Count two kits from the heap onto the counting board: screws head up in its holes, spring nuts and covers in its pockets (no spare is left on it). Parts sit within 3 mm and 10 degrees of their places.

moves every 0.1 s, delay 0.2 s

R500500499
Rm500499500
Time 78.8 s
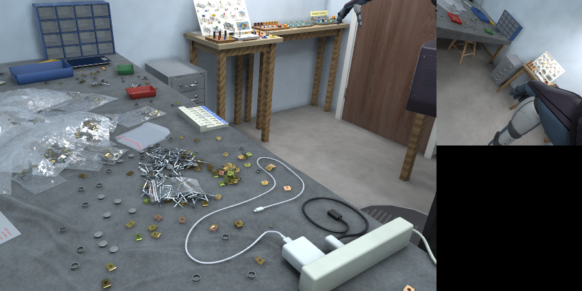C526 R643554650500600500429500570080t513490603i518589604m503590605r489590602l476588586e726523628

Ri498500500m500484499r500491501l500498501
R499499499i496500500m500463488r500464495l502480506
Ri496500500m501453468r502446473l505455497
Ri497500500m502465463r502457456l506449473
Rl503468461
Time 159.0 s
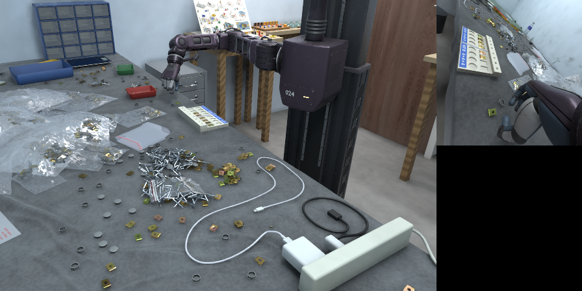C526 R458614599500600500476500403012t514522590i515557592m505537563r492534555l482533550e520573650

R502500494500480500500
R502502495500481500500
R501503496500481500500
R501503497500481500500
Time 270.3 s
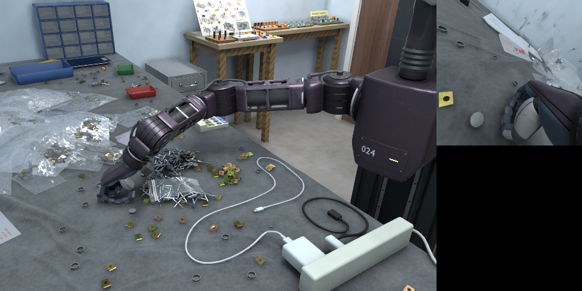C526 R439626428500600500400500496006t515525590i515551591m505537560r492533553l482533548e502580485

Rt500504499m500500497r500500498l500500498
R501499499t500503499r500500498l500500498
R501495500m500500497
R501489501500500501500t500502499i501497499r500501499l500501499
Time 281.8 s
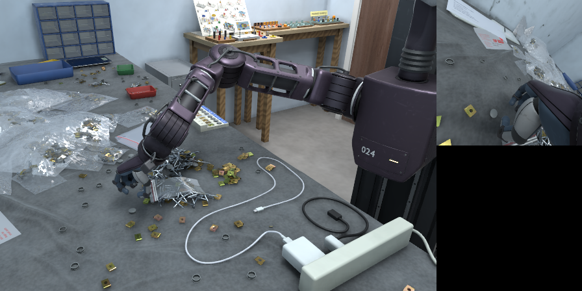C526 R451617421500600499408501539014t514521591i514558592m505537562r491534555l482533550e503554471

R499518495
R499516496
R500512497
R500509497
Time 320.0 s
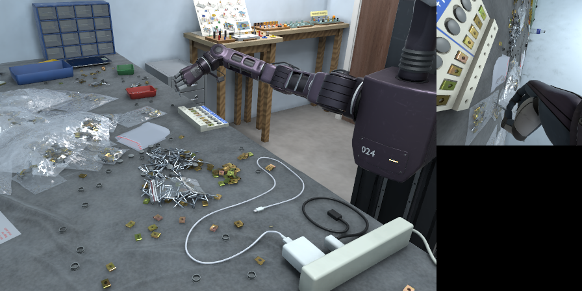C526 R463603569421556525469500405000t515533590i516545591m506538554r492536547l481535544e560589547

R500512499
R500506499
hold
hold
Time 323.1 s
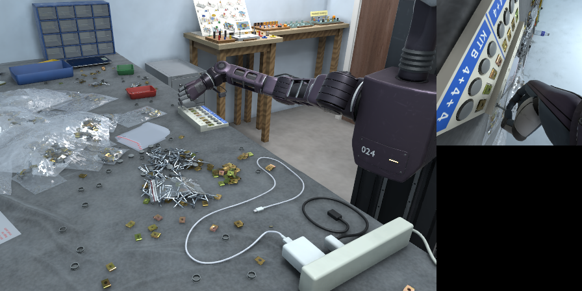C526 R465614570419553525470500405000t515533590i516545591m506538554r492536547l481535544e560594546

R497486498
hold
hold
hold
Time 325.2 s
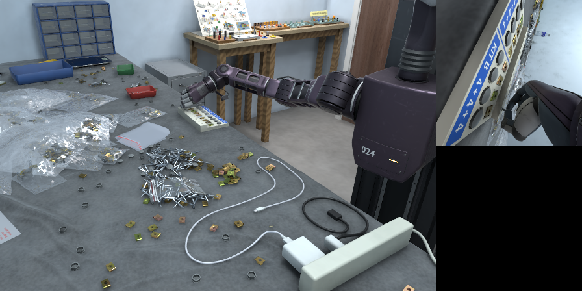C526 R467617569419553525470500405000t515533590i516545591m506538554r492536547l481535544e563597545

R500499499
hold
hold
Rt500504498i501496498
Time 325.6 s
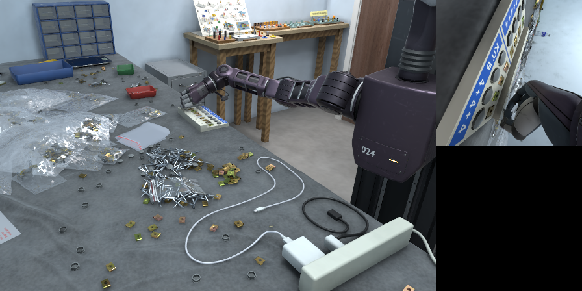C526 R467617570419553525470500405000t516533591i516545591m506538554r492536548l481535544e563597545

hold
hold
Rt500502499i500498499
Rt500501500i500499500
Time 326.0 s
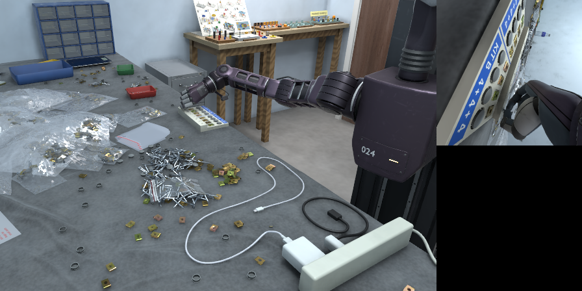C526 R467617570419553525470500405000t516533591i516544591m506538554r492536548l481535544e563597545

Rt500498500i499502500
Rt500496500i499504500
Rt500495500i499505500
Rt500497500m500500503r500499502l500500501
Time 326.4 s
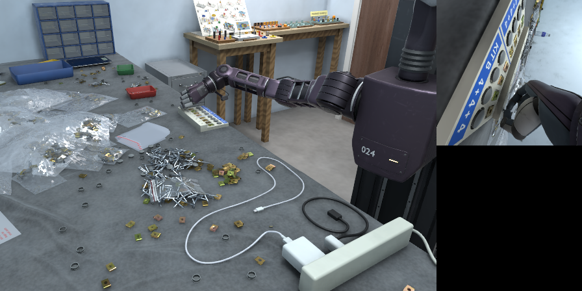C526 R467617570419553525470500405000t516530591i515547591m506538554r492536548l481535544e563597545

Rt499499499i500502500m500500505r500498503l501498504
Ri500501500m500500505r500499506l500499503
Rm500500503
Rm500500502l500500501
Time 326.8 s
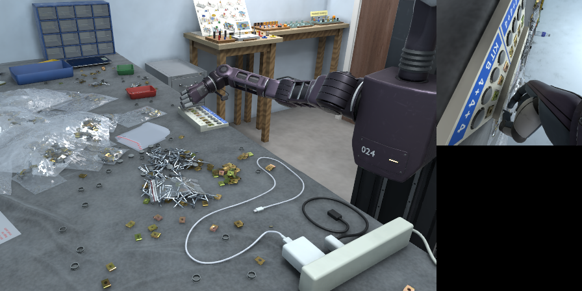C526 R467617570419553525470500405002t515529590i515550592m506537558r492534553l482534547e563597545

R500497499m500500502l501499503
R500492498r500500501
R500485498m500500502
R500477498
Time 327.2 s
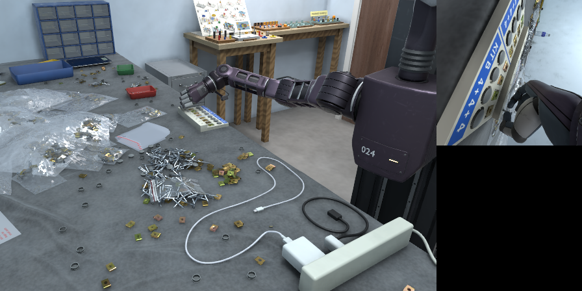C526 R467616570419553525470500405002t515529590i515550592m506537560r492534555l482533550e563596546

R500470499
R500467499m500499501
R500471499
R500482499
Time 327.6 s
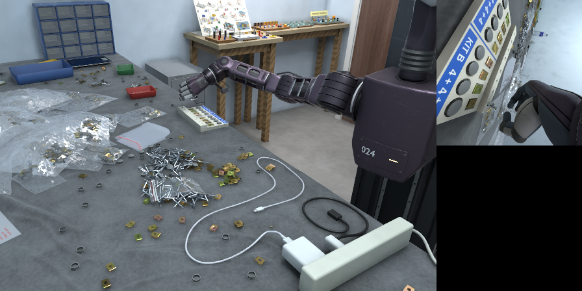C526 R467605570419553525470500405002t515529590i515550592m506537562r492534555l482533550e563592547

hold
hold
hold
B500499497
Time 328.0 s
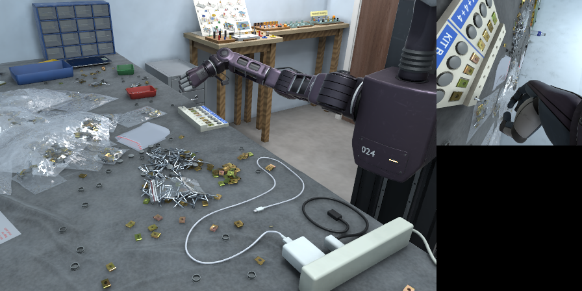C526 R467602570419553525470500405002t515529590i515550592m506536562r492534555l482533550e562590547

B498495487
B496490471
B494484455
B492479442
B491476433
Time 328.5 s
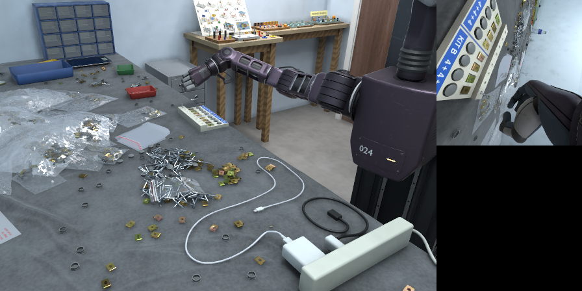C526 R472602580421553530465500406002t515529590i515550592m506536562r492534555l482533550e568590555

B490475430
B491476430
B491478437
B493482447
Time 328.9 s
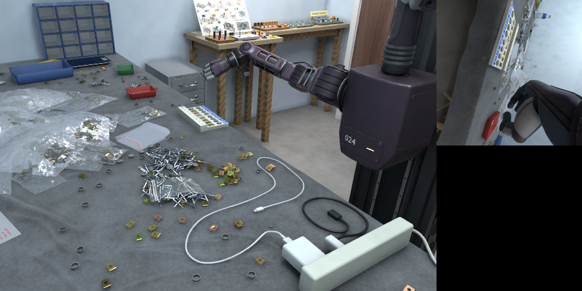C526 R499602620429553546446500416002t515529590i515550592m506536562r492534555l482533550e586590573

B495487462
B498492479
hold
hold
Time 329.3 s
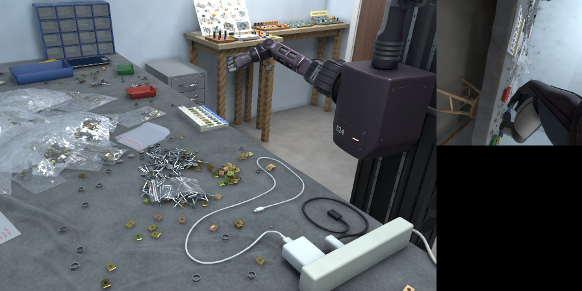C526 R518602639435553554436500423002t515529590i515550592m506536562r492534555l482533550e598590582

R499499498
hold
hold
R496500491497499496500
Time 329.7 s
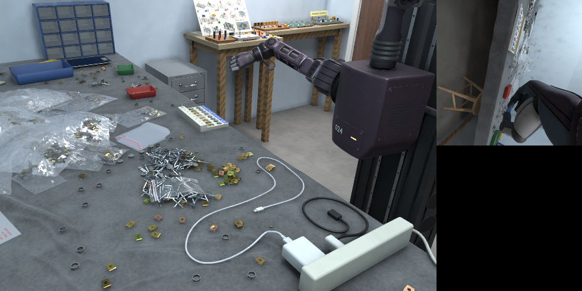C526 R518602639435553554436500423002t515529590i515550592m506536562r492534555l482533550e598590582

R491499482495497493500
R485498468493496490500
R481498459493497490500
R477499451493497490500
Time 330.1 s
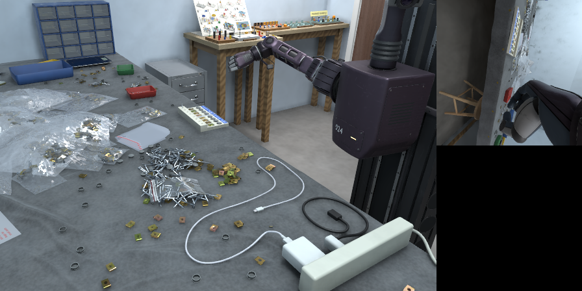C526 R515602633437560549438500421002t515529590i515550592m506536562r492534555l482533550e598587583

R475499447493497490500
R473499444492496490500
R473499443493496490500
R473499444493496490500
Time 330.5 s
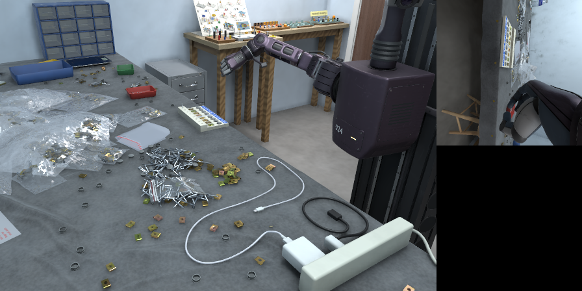C526 R506602614445573541441500419002t515529590i515550592m506536562r492534555l482533550e597583583

R474499444493496490500
R474499444493496490500
R474499443493497490500
R473499444494497489500
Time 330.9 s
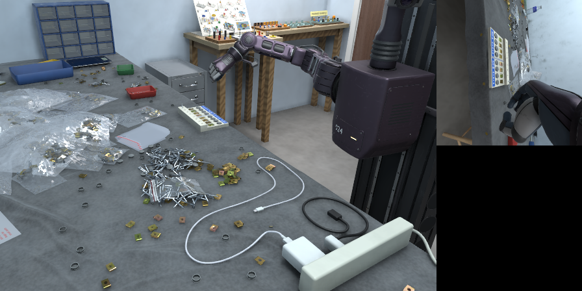C526 R494602590454584530446500416002t515529590i515550592m506536562r492534555l482533550e590578585

R473499444494497489500
R473499444494496489500
R474499444493496490500
R474499444493496490500
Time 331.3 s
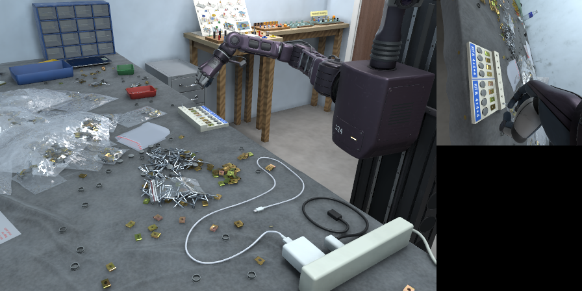C526 R484602569466592521449501414002t515529590i515550592m506536562r492534555l482533550e576574585

R474499444494497490500
R473499444495497489500
R474500444495497489500
R474500445494496489500
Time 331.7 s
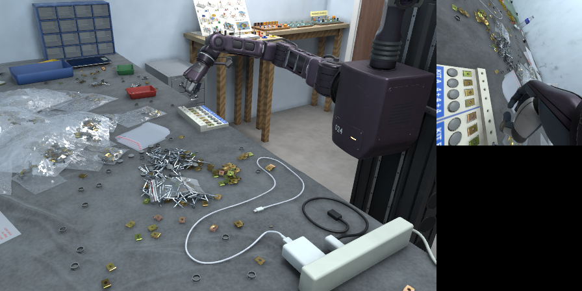C526 R475602551477596513453500412002t515529590i515550592m506536562r492534555l482533550e558571580

R474499445494496490500
R474499443495496490500e453494467
R474499443495497490500e454494463
R474499443495497489500e454494457
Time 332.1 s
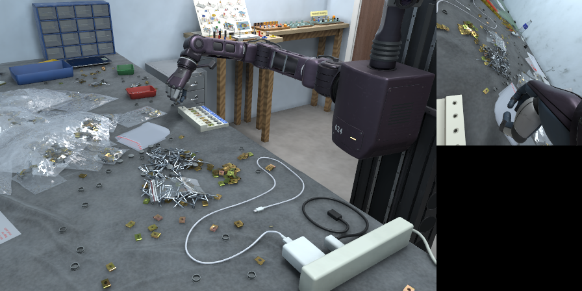C526 R465602530490599505457500410002t515529590i515550592m506536562r492534555l482533550e539570570

R474500445495497489500e456496452
R474500444496497489500
R475503445496497489500
R478511450496497489500e466500436
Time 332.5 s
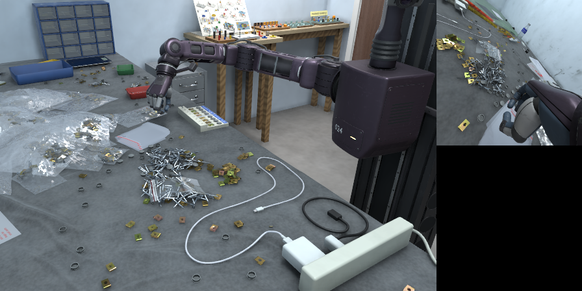C526 R455603509505600498461500408002t515529590i515550592m506536562r492534555l482533550e522568553

R481522459496497490500e473504435
R488527473497498494500e482510452
R494527485498499497500
R498522496
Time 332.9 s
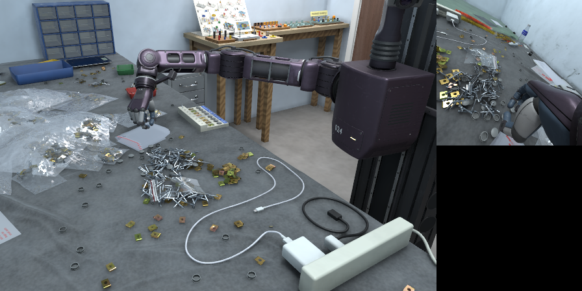C526 R448609492519598493465500406002t515529590i515550592m506536562r492534555l482533550e510569529

R500515499
R501508499
R501503499
hold
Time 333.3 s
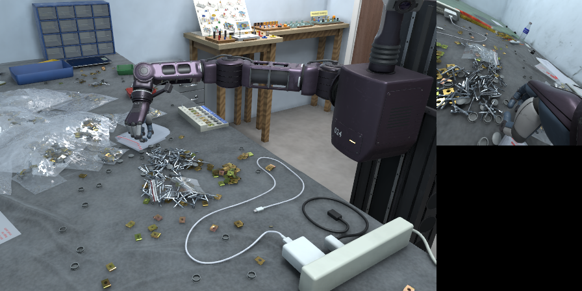C526 R447616491520598492465500406002t515529590i515550592m506536562r492534555l482533550e510574527

hold
R501499500
hold
R504500499
R511501497501500500500
R514506496
R513512497
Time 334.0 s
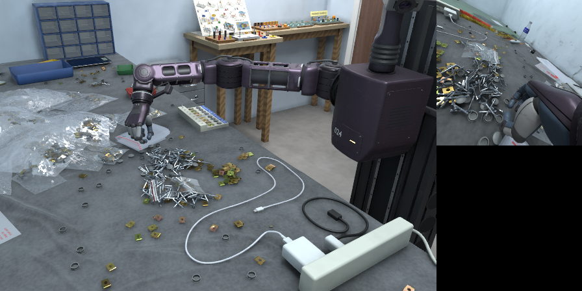C526 R448617491520598493465500406002t515529590i515550592m506536562r492534555l482533550e510574529

R508517498
R504516499
R502512499
R501508499
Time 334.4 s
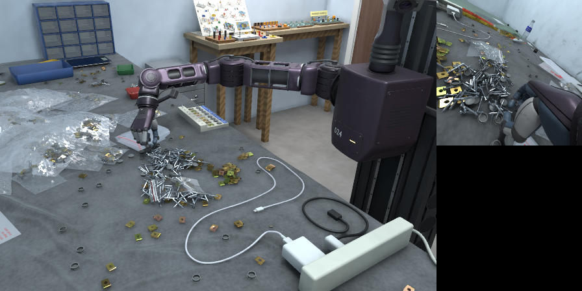C526 R452622490520598493465501406002t515529590i515550592m506536562r492534555l482533550e512576534

R501505499
hold
hold
Ri500501501
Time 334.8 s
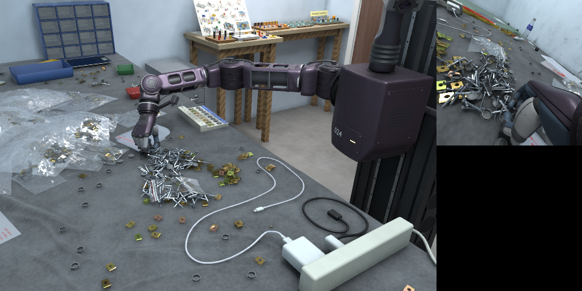C526 R452624490520598493465500406002t515529590i515550591m506536562r492534555l482533550e512577534

Rt499499501
Rt499504501i500496501
Rt500504501
Rt500504500i500495500
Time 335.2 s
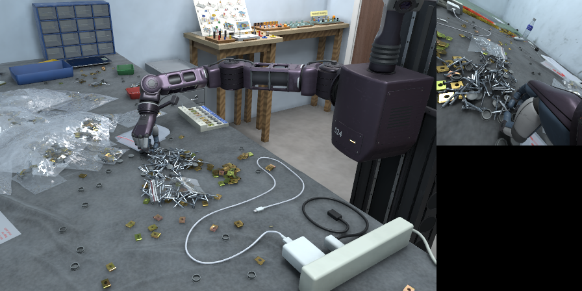C526 R452624490520598493465500406002t515529590i515550591m506536562r492534555l482533550e512577534

R501501500t500503500i500495500
Rt500500499i500499499
Rt500502498i500498498m500500499r500500499l500500499
Rt501505497i501496497m500500497r500500497l500500498
